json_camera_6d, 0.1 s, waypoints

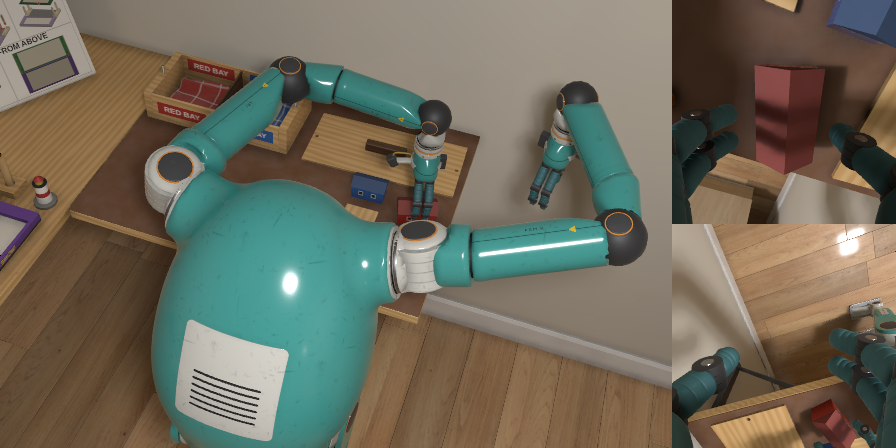R 438 -73 1654, -3 66 75, -56 61 -56, 67, tips 0 -43 146, 12 41 146, -12 42 147. L 184 -55 1768, -4 67 75, 4 -74 67, 69, tips 0 43 146, 12 -43 147, -12 -43 147. Base. Camera 1349, 4 -66 -75
{"right": {"position": [0.438, -0.073, 1.654], "rotation": [0.825, 0.442, -0.352, -0.565, 0.606, -0.560], "gripper": 0.067, "thumb": [0.000, -0.043, 0.146], "index": [0.012, 0.041, 0.146], "middle": [-0.012, 0.042, 0.147]}, "left": {"position": [0.184, -0.055, 1.768], "rotation": [-0.998, -0.057, -0.009, 0.036, -0.744, 0.667], "gripper": 0.069, "thumb": [0.000, 0.043, 0.146], "index": [0.012, -0.043, 0.147], "middle": [-0.012, -0.043, 0.147]}, "base": [0.000, 0.000, 0.000]}

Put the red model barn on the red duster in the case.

{"right": {"position": [0.437, -0.073, 1.654], "rotation": [0.825, 0.442, -0.352, -0.565, 0.606, -0.560], "gripper": 0.068, "thumb": [0.000, -0.043, 0.146], "index": [0.012, 0.042, 0.146], "middle": [-0.012, 0.041, 0.147]}, "left": {"position": [0.183, -0.039, 1.786], "rotation": [-0.999, -0.049, -0.012, 0.029, -0.753, 0.657], "gripper": 0.069, "thumb": [0.000, 0.043, 0.146], "index": [0.012, -0.043, 0.147], "middle": [-0.012, -0.043, 0.147]}, "base": [0.000, -0.001, 0.000]}
